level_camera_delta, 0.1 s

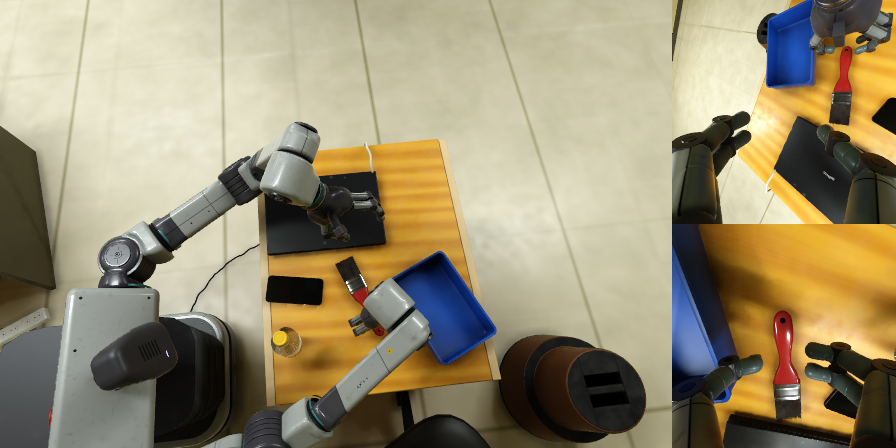R 96 1016 126, 0 100 0, -90 0 -43, 40, tips 0 -29 130, 12 28 130, -12 28 130. L 49 820 300, 59 81 -6, -75 52 -41, 74, tips 0 46 145, 12 -45 147, -12 -45 147. Camera 1089, 0 94 35, 100 0 0

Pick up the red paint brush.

R499514501500500500499t500500500i500500500m500500500 L500500500500500500501t500501500i500500500m500500500
